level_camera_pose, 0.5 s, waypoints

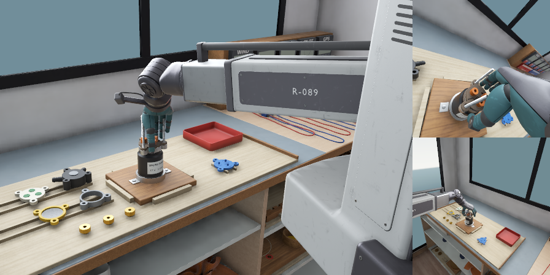R -129 441 1036, 0 100 0, -12 0 99, 70, tips 15 5 122, 21 90 123, 4 90 123, -12 90 120, -28 91 103. Base. Camera 572, 1 38 92, 100 -3 0
R468610509500600500488500599070t500500500i500500500m500500500r500500500l500500500 B500500500

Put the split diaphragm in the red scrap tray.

R468610509500600500489500599049t501508500i500491500m500489500r500489500l500493503
